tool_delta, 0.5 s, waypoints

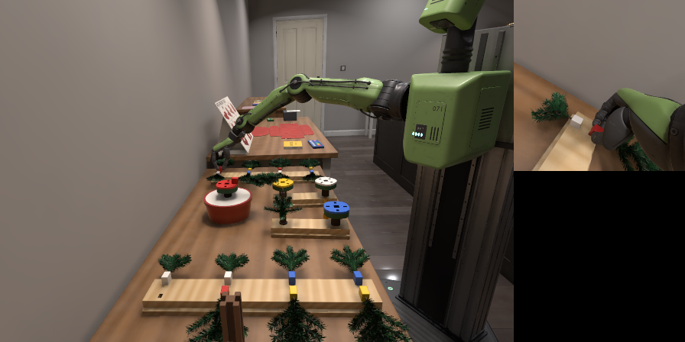R -183 390 1216, -9 99 -8, -99 -8 8, 9, tips 15 34 124, 23 58 125, 6 58 125, -10 40 60. Base. Camera 1170, -2 32 95, 100 5 0

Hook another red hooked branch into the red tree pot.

R502499473506506492491t502517494i498490496m499491496r500502496 B500500500
